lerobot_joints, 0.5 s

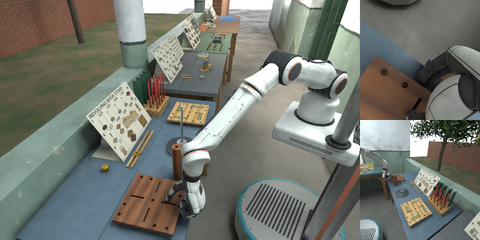R joints -69 62 66 -14 51 -148, 371 666 41, 59 34 -73, -69 -25 -67, 44, tips 21 34 176, 34 99 178, 9 99 178, -14 57 94, -31 56 85. Torso joints 575. Base. Camera -2 1086 816, 53 -65 -55, -78 -62 -1
{"j1.pos": -68.9, "j2.pos": 62.5, "j3.pos": 66.4, "j4.pos": -14.1, "j5.pos": 50.9, "j6.pos": -148.4, "grip.pos": 33, "thumb_x.pos": 21.5, "thumb_y.pos": 33.7, "thumb_z.pos": 176.3, "index_x.pos": 33.6, "index_y.pos": 99.5, "index_z.pos": 177.8, "middle_x.pos": 8.9, "middle_y.pos": 99.2, "middle_z.pos": 177.8, "ring_x.pos": -14.1, "ring_y.pos": 57.0, "ring_z.pos": 93.6, "little_x.pos": -30.6, "little_y.pos": 55.8, "little_z.pos": 84.6, "t1.pos": 575.3, "forward.pos": 0.0, "left.pos": 0.0, "turn_left.pos": 0.0}

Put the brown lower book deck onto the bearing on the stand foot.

{"j1.pos": -69.0, "j2.pos": 62.8, "j3.pos": 66.0, "j4.pos": -15.4, "j5.pos": 50.2, "j6.pos": -146.8, "grip.pos": 32, "thumb_x.pos": 21.5, "thumb_y.pos": 35.7, "thumb_z.pos": 176.3, "index_x.pos": 33.6, "index_y.pos": 97.6, "index_z.pos": 177.8, "middle_x.pos": 8.9, "middle_y.pos": 97.1, "middle_z.pos": 178.6, "ring_x.pos": -14.2, "ring_y.pos": 57.1, "ring_z.pos": 93.4, "little_x.pos": -30.4, "little_y.pos": 55.9, "little_z.pos": 84.6, "t1.pos": 575.3, "forward.pos": 0.1, "left.pos": -0.1, "turn_left.pos": 0.0}
